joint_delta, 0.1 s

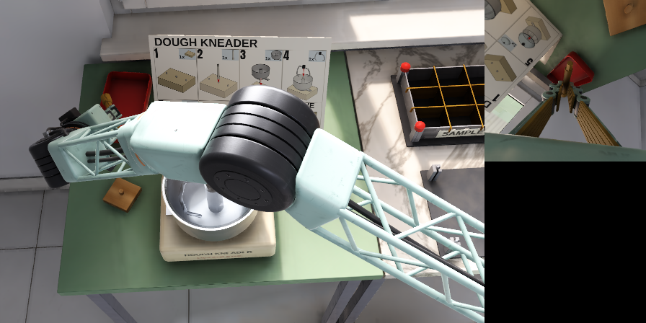R joints 26 62 70 -63 49 78, 890 -673 133, -5 -72 -69, 86 32 -40, 14. Torso joints 143. Base. Camera 594 63 1206, -1 -48 -88, -100 7 -2

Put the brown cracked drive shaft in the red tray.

R511516473498506581486 B500500500
